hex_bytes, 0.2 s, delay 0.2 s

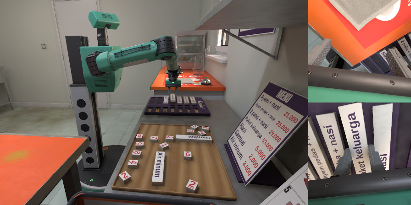R 132 360 1225, 0 100 0, -100 0 6, 33. L 109 170 1492, -1 100 -1, 58 0 -81, 110. Base. Camera 424, -1 32 95, 100 2 0

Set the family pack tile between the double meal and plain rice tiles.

7E37FB81B8017F881DFFE804801803800800800000800800800
